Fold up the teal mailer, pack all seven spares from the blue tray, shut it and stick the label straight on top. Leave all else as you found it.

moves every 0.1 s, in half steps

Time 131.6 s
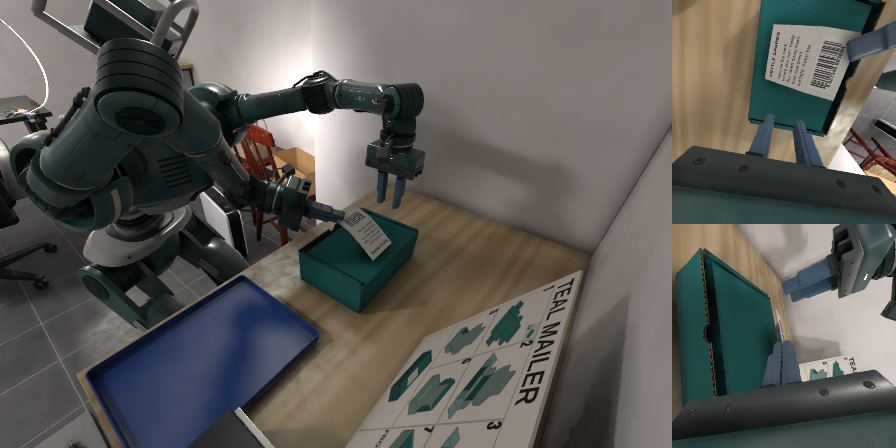C534 R505592391596526491524405481000e444520349 L532589404500600500422500562028e492545466

R497518503
R492536508
R490544509
R491540506
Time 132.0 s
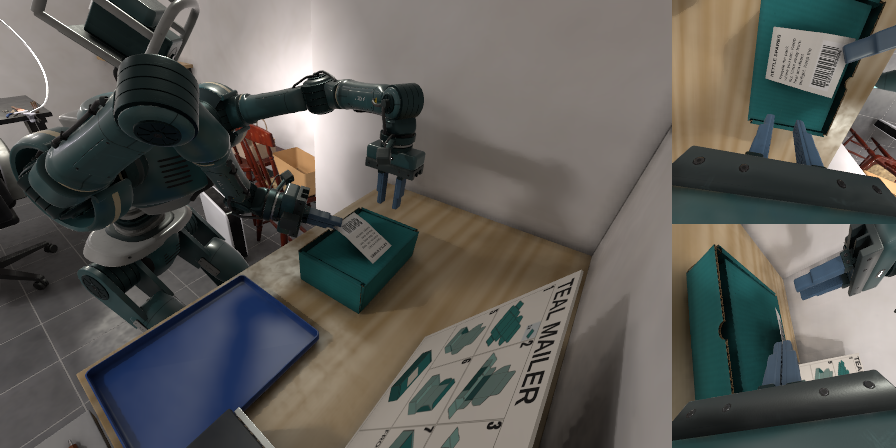C534 R503598393596526491524405481000e448525351 L532589404500600500422500562028e492546466

R493534504e518524516
R493526506
hold
R500504500
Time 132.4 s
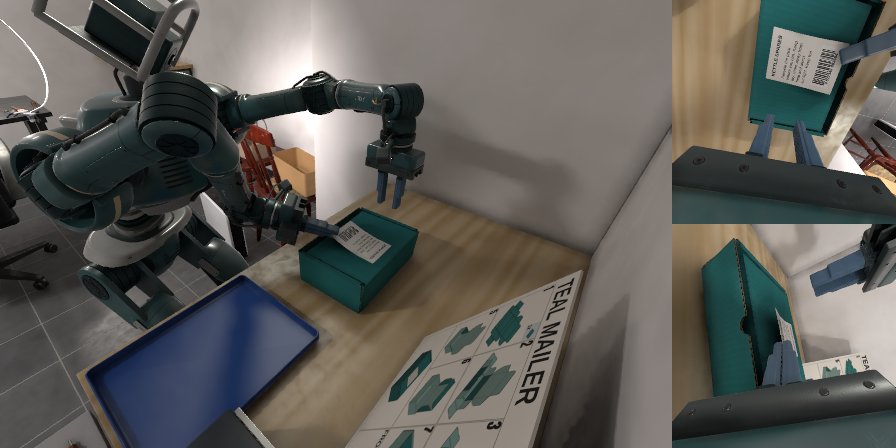C534 R502603394596526491524405481000e451529353 L532589404500600500422500562028e492546466

hold
hold
hold
hold
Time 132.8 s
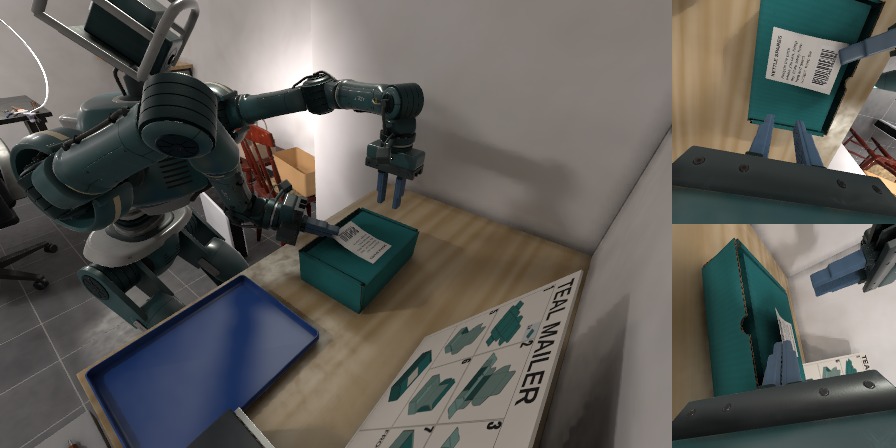C534 R502603394596526491524405481000e451529353 L532589404500600500422500562028e492546466

L477516467502500501500
R500500500 L453534435505500503500
L443546421505502505500
L453546435503500505500
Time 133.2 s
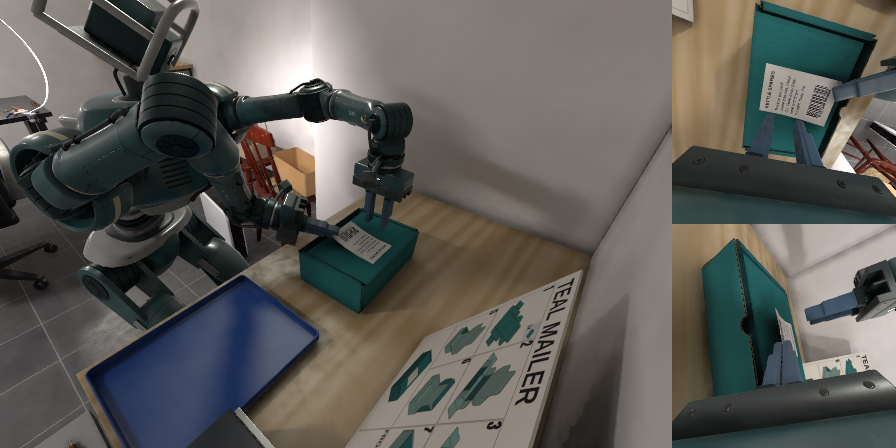C534 R502603394596526491524405481000e451529353 L524595393498600502422497562028e490548457

L467552459
L485556479500500502500
L496546493
L500530498
